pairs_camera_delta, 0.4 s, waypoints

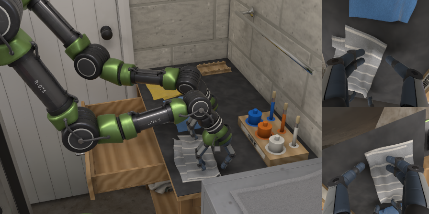R 171 187 1222, -2 86 51, -100 -3 1, 48, tips 0 -33 145, 12 32 147, -12 32 147. L 154 95 1374, -2 86 52, 96 -13 26, 48, tips 0 33 145, 12 -32 146, -12 -32 147. Base. Camera 1649, -5 -85 -53

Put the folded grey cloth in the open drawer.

R: position x=-2 y=+18 z=+11 grip=-1 thumb thumb_x=+0 thumb_y=+0 thumb_z=+0 index index_x=+0 index_y=+0 index_z=+0 middle middle_x=+0 middle_y=+0 middle_z=+0 | L: position x=-2 y=+16 z=+10 grip=-1 thumb thumb_x=+0 thumb_y=+1 thumb_z=+0 index index_x=+0 index_y=+0 index_z=+0 middle middle_x=+0 middle_y=+0 middle_z=+0 | base forward=+0 left=+0 turn_left=+0.0
